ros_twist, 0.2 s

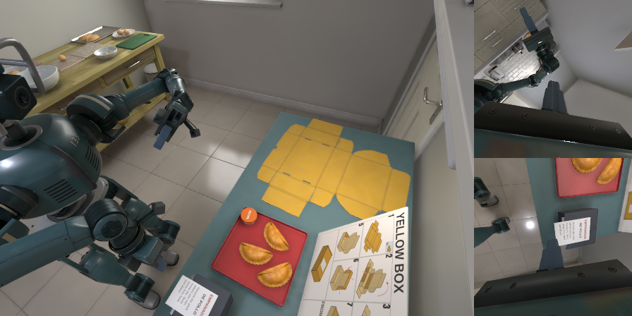R 474 -154 170, 21 -1 -98, 97 -8 21, 0. L 404 79 350, 19 -98 7, 61 17 78, 0. Base. Camera 753 -282 755, -25 64 -73, 96 29 -7

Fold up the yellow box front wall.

right_twist: {linear: {x: 0.000, y: 0.000, z: 0.000}, angular: {x: 0.00, y: 0.00, z: 0.00}}
right_gripper: {position: 0.000}
left_twist: {linear: {x: -0.071, y: -0.087, z: -0.223}, angular: {x: 1.18, y: -0.68, z: -0.66}}
left_gripper: {position: 0.000}
cmd_vel: {linear: {x: 0.000, y: 0.000}, angular: {z: 0.00}}
